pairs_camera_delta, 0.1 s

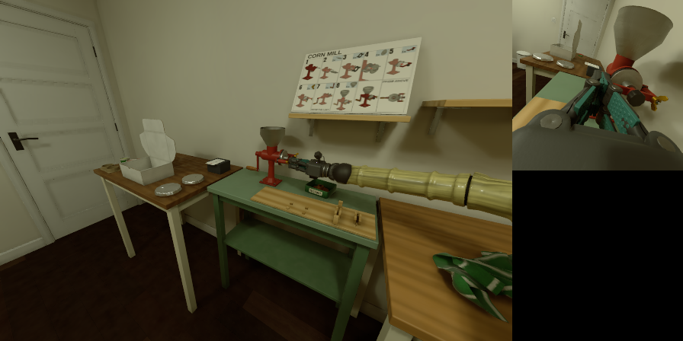R 175 -36 829, -80 -21 56, 59 -33 73, 0. Camera 1284, 0 -93 -36

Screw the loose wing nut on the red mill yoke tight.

position x=+11 y=+0 z=+15 rotation rx=+14.2 ry=+1.0 rz=-9.8 grip=+26
